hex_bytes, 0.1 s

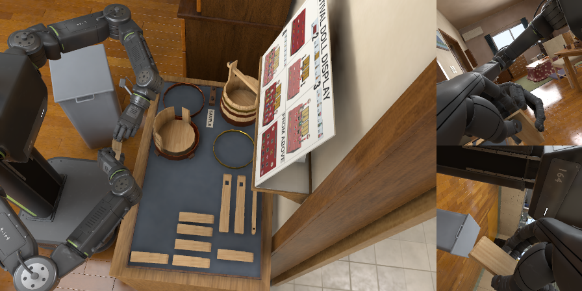R -270 1025 491, 13 54 83, -97 -10 22, 28, tips 13 18 105, 20 59 106, 5 59 105, -9 36 47, -18 36 42. L -254 974 528, -41 81 -41, 14 50 85, 3, tips 12 -31 104, 20 -46 105, 5 -46 105, -8 -34 53, -18 -33 48. Base. Camera 1183, 6 89 46, 100 -6 0

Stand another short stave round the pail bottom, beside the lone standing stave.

8008008008008008009F37FE7EF804802815803801814802800800800800800800800800800800800800FFF800800800800800800800800800800800800800800800800800800
